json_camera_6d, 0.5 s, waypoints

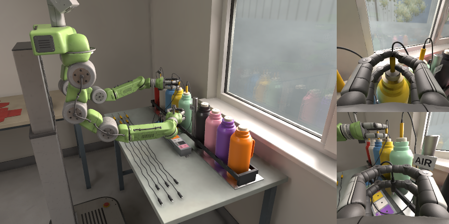R 53 -4 1500, 21 -38 90, 98 8 -19, 0, tips 19 -7 130, 18 4 130, -18 10 128, -18 -10 129. L 63 -193 1665, 100 0 -4, -4 42 -90, 0, tips 19 6 146, 18 -9 146, -18 -12 146, -18 12 146. Base. Camera 791, -1 -92 -39
{"right": {"position": [0.053, -0.004, 1.500], "rotation": [0.000, -0.922, -0.386, 0.979, 0.079, -0.189], "gripper": 0.000, "thumb": [0.019, -0.007, 0.130], "index": [0.018, 0.004, 0.130], "middle": [-0.018, 0.010, 0.128], "ring": [-0.018, -0.010, 0.129]}, "left": {"position": [0.063, -0.193, 1.665], "rotation": [-0.014, -0.905, -0.425, -0.041, 0.425, -0.904], "gripper": 0.000, "thumb": [0.019, 0.006, 0.146], "index": [0.018, -0.009, 0.146], "middle": [-0.018, -0.012, 0.146], "ring": [-0.018, 0.012, 0.146]}, "base": [0.000, 0.000, 0.000]}

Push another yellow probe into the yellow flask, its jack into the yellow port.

{"right": {"position": [0.016, 0.004, 1.593], "rotation": [0.011, -0.925, -0.380, 0.945, 0.133, -0.297], "gripper": 0.000, "thumb": [0.019, 0.015, 0.113], "index": [0.018, -0.026, 0.102], "middle": [-0.018, -0.020, 0.104], "ring": [-0.018, 0.020, 0.104]}, "left": {"position": [0.065, -0.193, 1.666], "rotation": [-0.010, -0.907, -0.422, -0.041, 0.422, -0.906], "gripper": 0.000, "thumb": [0.018, -0.010, 0.138], "index": [0.018, 0.013, 0.134], "middle": [-0.018, 0.013, 0.134], "ring": [-0.018, -0.012, 0.134]}, "base": [0.000, 0.000, 0.000]}
